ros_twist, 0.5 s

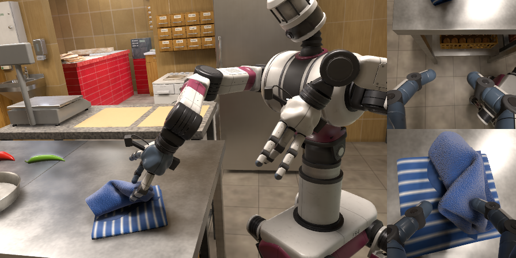R 774 -46 46, 46 -43 -77, -47 -86 21, 50, tips 0 -35 145, 23 103 129, 0 33 147, -23 102 129. L 530 201 150, 37 -44 -82, -77 -64 0, 40, tips 0 30 145, 23 -102 129, 0 -28 146, -23 -102 129. Camera 1024 667 446, -50 -80 -32, -83 55 -8

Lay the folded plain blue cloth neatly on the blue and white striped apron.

right_twist: {linear: {x: 0.002, y: -0.003, z: -0.007}, angular: {x: -0.04, y: 0.00, z: 0.00}}
right_gripper: {position: 0.043}
right_thumb: {thumb_x: 0.000, thumb_y: 0.010, thumb_z: -0.002}
right_index: {index_x: 0.000, index_y: 0.000, index_z: 0.000}
right_middle: {middle_x: 0.000, middle_y: -0.011, middle_z: 0.000}
right_ring: {ring_x: 0.000, ring_y: 0.000, ring_z: 0.000}
left_twist: {linear: {x: 0.000, y: 0.000, z: 0.000}, angular: {x: 0.00, y: 0.00, z: 0.00}}
left_gripper: {position: 0.041}
left_thumb: {thumb_x: 0.000, thumb_y: 0.000, thumb_z: 0.000}
left_index: {index_x: 0.000, index_y: 0.000, index_z: 0.000}
left_middle: {middle_x: 0.000, middle_y: 0.000, middle_z: 0.000}
left_ring: {ring_x: 0.000, ring_y: 0.000, ring_z: 0.000}
